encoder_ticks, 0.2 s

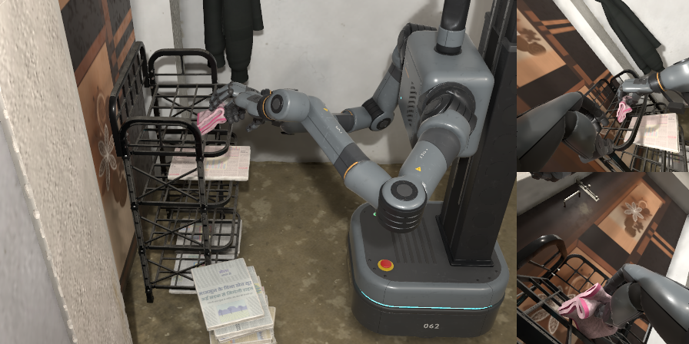R joints 12 13 -25 103 -54 -35 65, 663 -115 655, 83 -2 -55, 56 0 83, 5, tips 16 36 124, 24 57 126, 6 58 127, -13 49 122. L joints 42 71 -36 130 61 -41 26, 565 77 729, 31 -30 -90, -63 65 -43, 24, tips 17 -27 123, 25 -67 125, 6 -67 125, -14 -67 121. Torso joints 281. Camera 468 1401 1544, 4 -80 -59, -100 -4 -1
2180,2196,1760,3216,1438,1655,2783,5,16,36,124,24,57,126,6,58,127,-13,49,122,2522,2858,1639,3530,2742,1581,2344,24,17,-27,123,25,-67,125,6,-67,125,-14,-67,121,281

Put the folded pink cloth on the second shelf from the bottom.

2142,2186,1774,3236,1326,1704,2858,0,22,73,105,22,30,114,6,40,118,-13,47,121,2522,2858,1639,3530,2741,1581,2344,24,17,-27,123,25,-67,125,6,-68,124,-14,-67,121,281
